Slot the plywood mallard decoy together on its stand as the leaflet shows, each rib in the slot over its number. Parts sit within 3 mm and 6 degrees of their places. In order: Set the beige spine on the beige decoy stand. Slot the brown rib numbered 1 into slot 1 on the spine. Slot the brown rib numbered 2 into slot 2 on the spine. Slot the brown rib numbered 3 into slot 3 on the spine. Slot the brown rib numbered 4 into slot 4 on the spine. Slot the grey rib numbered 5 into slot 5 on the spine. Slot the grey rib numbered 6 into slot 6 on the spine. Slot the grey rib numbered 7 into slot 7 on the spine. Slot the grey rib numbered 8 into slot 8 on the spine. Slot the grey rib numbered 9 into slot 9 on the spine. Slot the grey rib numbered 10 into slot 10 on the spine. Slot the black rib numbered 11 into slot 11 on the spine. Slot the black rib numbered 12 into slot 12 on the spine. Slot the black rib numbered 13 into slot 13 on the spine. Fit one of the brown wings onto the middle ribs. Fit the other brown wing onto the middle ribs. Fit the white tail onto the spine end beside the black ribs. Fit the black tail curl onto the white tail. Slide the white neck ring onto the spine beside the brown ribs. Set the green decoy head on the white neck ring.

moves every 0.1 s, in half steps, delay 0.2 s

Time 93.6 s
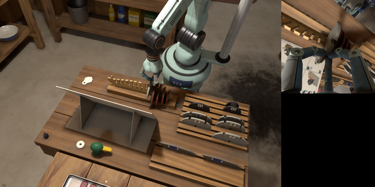C550 R520722451504600496596495471005t500486632i505505632m493505631e568609503

R500522500
hold
R500502500
hold
hold
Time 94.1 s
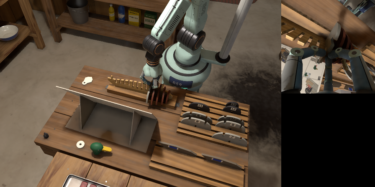C550 R520729451504600496596495472005t500486632i505505632m493505631e565610500

Rt500506496i493494494m506495495
Rt500502499i498498498m502498498
Rt500499500i501501500m499501500
Rt500497500i503502500m497502500
Rt500495500i504502500m496503500
hold
Rt500501500i506503500m495502501
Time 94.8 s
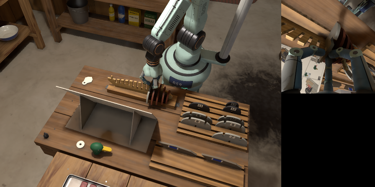C550 R520729451504600496596495472009t500483632i507507632m491507631e565610500

Rt500502500i506502500
R500496500m497500501
R500482500m498500500
R504464498500504500500i501500501
R520452487501516498500m499500500
